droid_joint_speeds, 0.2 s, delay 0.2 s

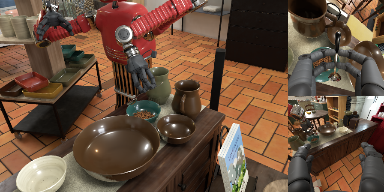R joints 85 36 -37 131 -107 72 -63, 504 -7 324, 47 79 -40, 86 -52 -1, 126, tips 18 -74 147, 18 74 147, -18 74 147, -18 -74 147. L joints 0 124 9 119 -97 84 68, 469 537 161, 9 58 -81, 86 37 36, 4, tips 18 11 129, 18 -9 130, -18 -9 130, -18 8 130. Torso joints 213. Camera 1085 1054 619, -64 -57 -51, -64 77 -5

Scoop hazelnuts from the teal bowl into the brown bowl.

[0.00, 0.00, 0.00, 0.00, 0.00, 0.00, 0.00, 0.00, 0.000, 0.000, 0.000, 0.000, 0.000, 0.000, 0.000, 0.000, 0.000, 0.000, 0.000, 0.000, -0.06, 0.10, -0.09, -0.12, -0.12, -0.04, -0.72, 1.00, 0.000, 0.000, 0.000, 0.000, 0.000, 0.000, 0.000, 0.000, 0.000, 0.000, 0.005, 0.003, 0.000]
